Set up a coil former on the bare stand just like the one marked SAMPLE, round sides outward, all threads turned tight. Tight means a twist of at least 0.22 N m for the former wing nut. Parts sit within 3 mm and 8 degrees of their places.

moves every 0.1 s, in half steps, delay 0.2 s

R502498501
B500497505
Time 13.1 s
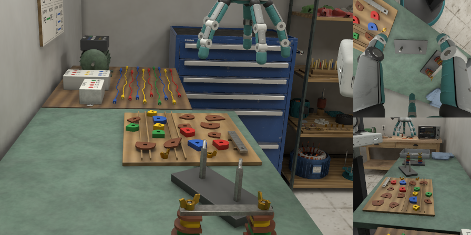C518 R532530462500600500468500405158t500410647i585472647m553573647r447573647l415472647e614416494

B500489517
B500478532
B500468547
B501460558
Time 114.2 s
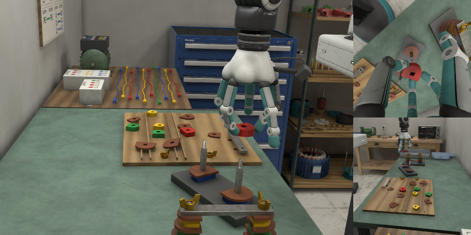C518 R535565448499600498400499491038t500475646i589471645m517524646r485522646l401467640e591431498

R502540501
R503534503
R503528503
R500524502
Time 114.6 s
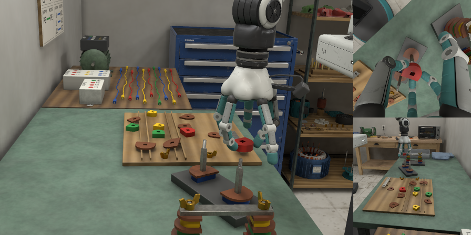C518 R536574448499600498400499491038t500475646i589471645m517524646r485522646l401467640e587435495

R500522502
R500520502
R502520501
R502520501
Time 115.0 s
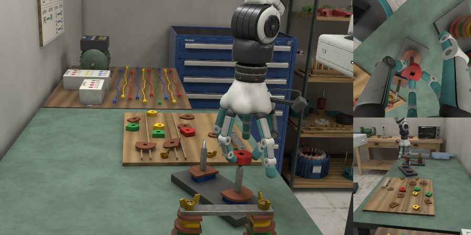C518 R536580448499600498400499491038t500475646i589471645m517524646r485522646l401467640e584438492

R502522501
R500532502
R500540502
R503546503
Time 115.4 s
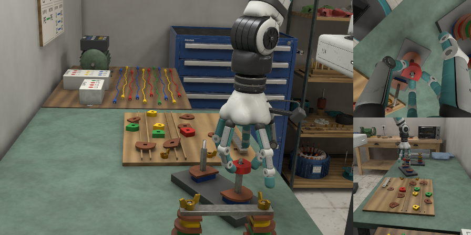C518 R536585448499600498400499491038t500475646i589471645m517524646r485522646l401467640e582441490

R503542503
R502528501
R502514501t501506497m494494496r505496497l500501500
Rt500502499m498498499r502499499l499500500
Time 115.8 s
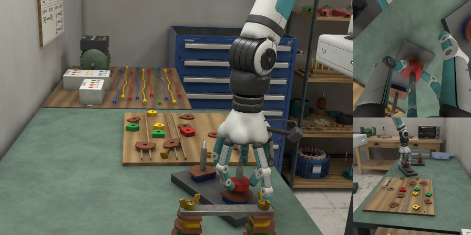C518 R536595449499600498400499491038t500475646i589471645m517524646r485522646l401467640e578446487

R500500502t500499500m500501500r500501500
R500498502l499499499
Rt500499500m500501500r500501500
Rt500499500m500501500r499501500l501500501
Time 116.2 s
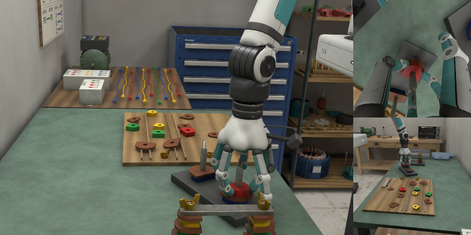C518 R536597448499600498400499491040t500474646i589471645m518524646r484523646l401468641e577448486

Rt500497500m502502500r498502500
Rt500493500i508497496m503504500r496505500l496499497
Ri513496492r497504500l493498495
Ri513496492m502502500l491497493
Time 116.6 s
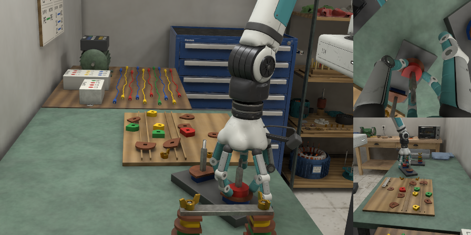C518 R536597448499600498400499491043t500472647i589471645m518526647r483524646l401468640e577448486

Ri513496491m500499500l493498495
Rt500499500i510497493
Ri508497493m499499500l495499496
Ri505498495l494498495
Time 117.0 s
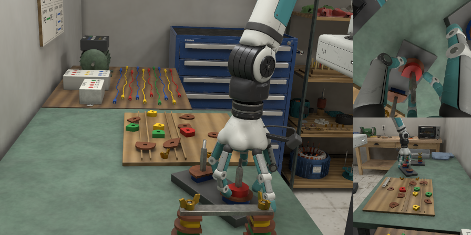C518 R536597448499600498400499491053t500466647i603466637m521529647r480528646l394465635e577448486

Ri504499497
R502494501
R502472501
R502448501
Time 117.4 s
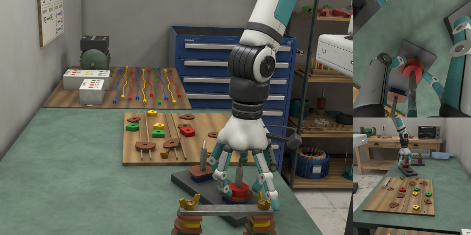C518 R536597448499600498400499491053t500465647i612463630m520528647r480528646l389464631e577448486

R500428502l498499498
R503420503
R501426504
R500440502
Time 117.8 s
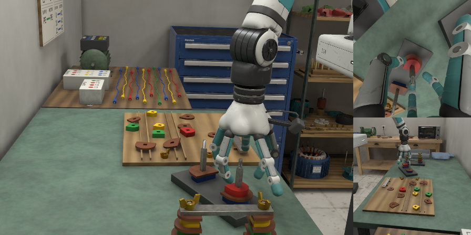C518 R536587448499600498400499491053t500465647i613463629m520528647r480528646l389464631e581442489

R502464501
hold
hold
hold
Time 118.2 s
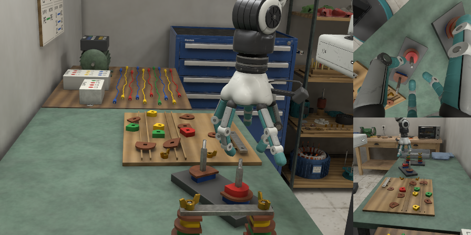C518 R536575448499600497400499491053t500465647i613463629m520528647r480528646l387463629e587435494

R500498502
Rt500492503i496501504m505507503r495506503l504502504
Rt500474505i488504510m515521505r484521505l512504510
Rt500457503i479507515m526535503r474535503l521507515
Rt500458498i477507514m527537497r473537498l523507514
